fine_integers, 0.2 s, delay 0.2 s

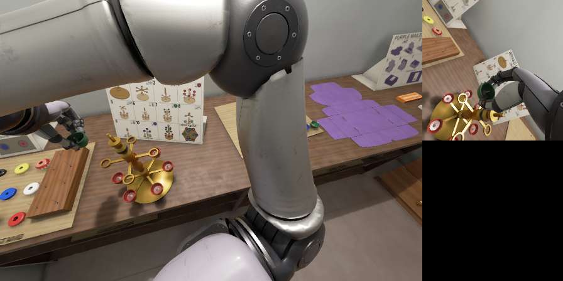R 432 125 305, 0 0 -100, 99 -12 0, 33, tips 13 16 104, 20 62 105, 5 61 105, -8 36 47. Base. Head -31 54. Camera 113 -38 556, 51 -30 -81, -51 -86 0
43190,12524,30516,23495,20782,-24,3314,1278,1558,10444,2000,6172,10547,511,6091,10508,-827,3575,4718,0,0,0,-5382,9411

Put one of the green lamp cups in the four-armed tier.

43294,12962,22697,23714,20552,-61,1860,1478,2858,10244,1918,5511,10441,502,5533,10347,-823,3501,4790,2,3,-1,-5374,9409
